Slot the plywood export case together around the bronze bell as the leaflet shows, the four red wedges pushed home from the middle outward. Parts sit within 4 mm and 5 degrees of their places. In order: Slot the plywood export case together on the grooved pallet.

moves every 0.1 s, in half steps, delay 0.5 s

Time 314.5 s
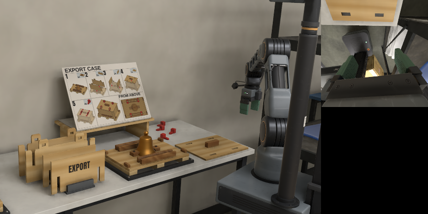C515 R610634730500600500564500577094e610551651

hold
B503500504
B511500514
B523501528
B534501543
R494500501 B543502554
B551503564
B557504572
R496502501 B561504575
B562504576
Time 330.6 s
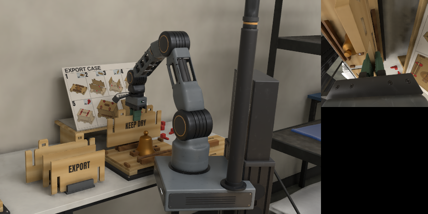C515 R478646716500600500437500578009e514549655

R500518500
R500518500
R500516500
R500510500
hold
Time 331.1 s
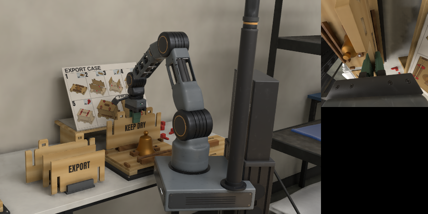C515 R477649716500600500438500578009e513550656

hold
R500502500500500500521
hold
hold
hold
hold
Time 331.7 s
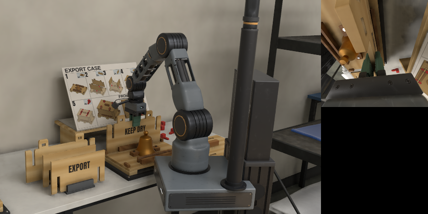C515 R477653716500600500438500578009e512551658

hold
hold
hold
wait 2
R500486500
R500468498
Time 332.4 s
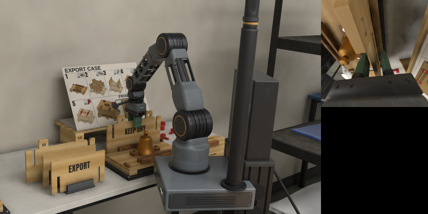C515 R477653716500600500438500578030e512551658

R497440496
R492422491
R475418474
R453430456500500500510
R434458439
R424486429
R421504423
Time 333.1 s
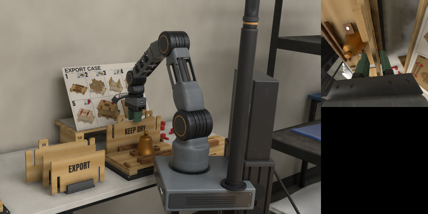C515 R477644716500600501438500578030e514549655

R419508424
R419510424
R419512424
R419512424
R419512424498500502500
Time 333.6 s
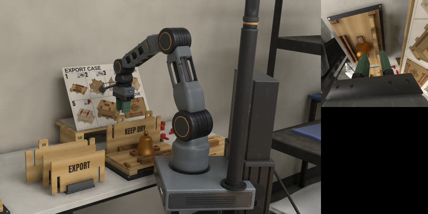C515 R462632702500600501438500578032e514545645

R419510424
R419510424
R419512424
R419512426
R419514426
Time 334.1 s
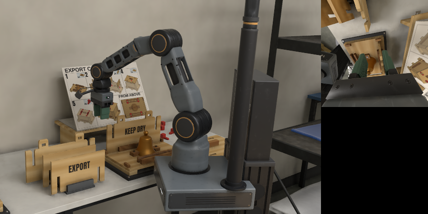C515 R441635682501600501438500578040e506547641

R422522429
R439546444
R458564461
R478560482
R493544493
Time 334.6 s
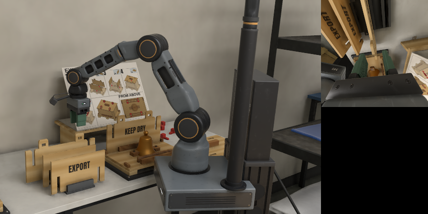C515 R419637662500600500438500578040e494551637

R500522500
hold
hold
hold
R500512502500500500494
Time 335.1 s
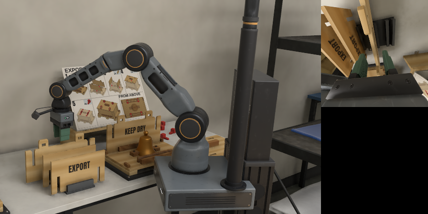C515 R408649651500600500438500578040e482560634

R500524500
R502534500
R500538500500498500500
R500536500500498500489
R500528500500500500500
R502516500
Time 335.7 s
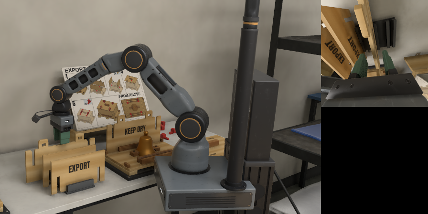C515 R408653651500600500438500578040e480561634

hold
hold
R500498500500500500477
hold
hold
